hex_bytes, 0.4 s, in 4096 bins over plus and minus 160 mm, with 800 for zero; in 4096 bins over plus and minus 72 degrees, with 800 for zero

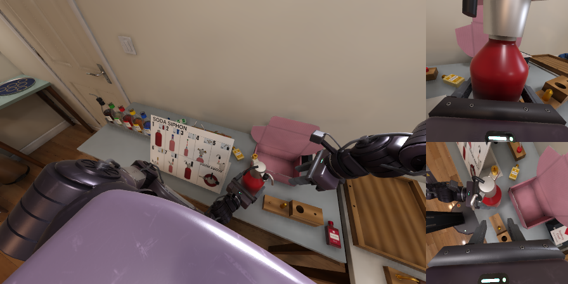R 270 427 199, -26 93 24, 64 -2 77, 46. L 180 617 260, 72 17 67, 68 0 -73, 93. Base. Camera 725, 0 79 62, 100 0 0

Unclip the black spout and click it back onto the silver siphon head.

B6363075A75B86A9A193D8007FB7FF8008008003E2800800800
